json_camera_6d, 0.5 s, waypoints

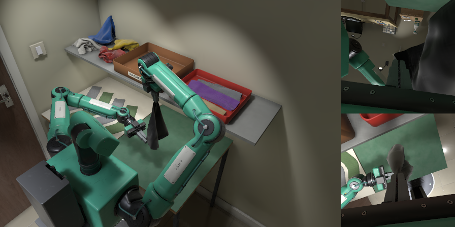R -69 -68 1200, 9 67 74, 66 52 -55, 2. L -129 140 1340, 65 62 -44, 75 -42 51, 2. Base. Camera 1960, 3 -75 -66
{"right": {"position": [-0.069, -0.068, 1.200], "rotation": [0.749, -0.535, 0.391, 0.656, 0.517, -0.550], "gripper": 0.002}, "left": {"position": [-0.129, 0.140, 1.340], "rotation": [-0.135, 0.660, 0.739, 0.751, -0.418, 0.511], "gripper": 0.002}, "base": [0.000, 0.000, 0.000]}

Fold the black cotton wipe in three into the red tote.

{"right": {"position": [-0.060, -0.057, 1.195], "rotation": [0.729, -0.552, 0.404, 0.678, 0.504, -0.535], "gripper": 0.000}, "left": {"position": [-0.147, 0.129, 1.352], "rotation": [-0.220, 0.575, 0.788, 0.727, -0.442, 0.525], "gripper": 0.000}, "base": [0.000, 0.000, 0.000]}
